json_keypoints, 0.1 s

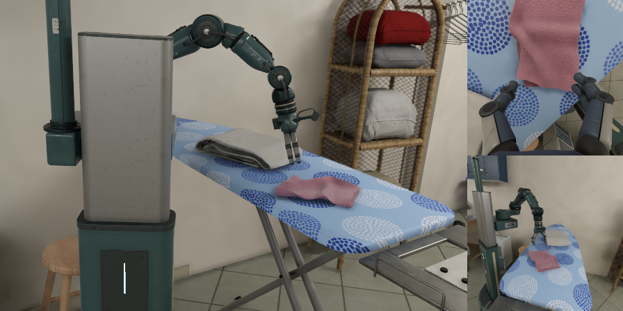R 121 -444 1005, -10 -28 -96, -97 24 3, 81, tips 0 -48 122, 10 47 123, -10 47 123. Camera -1167 -163 1385, 95 -8 -29, -6 -100 6
{"arm": {"points": [132.5, -410.2, 1120.1, 169.7, -456.0, 1004.2, 72.2, -431.4, 1006.8], "thumb": [0.0, -47.9, 122.5], "index": [9.7, 47.3, 123.1], "middle": [-9.7, 46.9, 123.3]}}

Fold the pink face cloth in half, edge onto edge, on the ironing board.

{"arm": {"points": [132.8, -413.7, 1108.6, 171.7, -451.0, 989.9, 72.9, -427.3, 993.6], "thumb": [0.0, -48.4, 122.4], "index": [9.7, 47.9, 123.0], "middle": [-9.7, 47.7, 123.2]}}
